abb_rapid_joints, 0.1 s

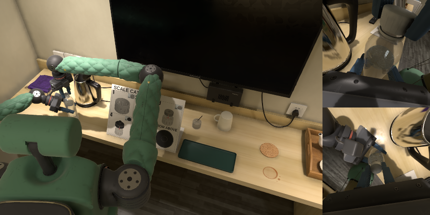R joints 98 9 -92 92 -83 89 -151, 720 205 206, 0 0 -100, 80 -60 0, 29. L joints 61 62 -71 109 128 -48 -65, 721 191 96, 4 -88 -47, -100 -4 0, 54. Torso joints 552. Base. Camera -382 -350 1205, 71 1 -70, 2 -100 0
T_ROB_R: MoveAbsJ [97.6,8.9,-91.6,91.6,-83.3,89.1,-150.9], vmax, fine, tool0;
T_ROB_R: g_MoveTo 29.2;
T_ROB_L: MoveAbsJ [61.3,61.6,-70.7,109.2,128.0,-48.0,-64.8], vmax, fine, tool0;
T_ROB_L: g_MoveTo 53.7;
Set_torso [552.5];
Set_base [0.0,0.0,0.0];

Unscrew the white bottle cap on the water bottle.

T_ROB_R: MoveAbsJ [97.3,8.8,-91.2,91.4,-83.5,89.5,-158.9], vmax, fine, tool0;
T_ROB_R: g_MoveTo 44.2;
T_ROB_L: MoveAbsJ [61.2,61.6,-70.6,109.1,128.2,-48.1,-65.0], vmax, fine, tool0;
T_ROB_L: g_MoveTo 49.5;
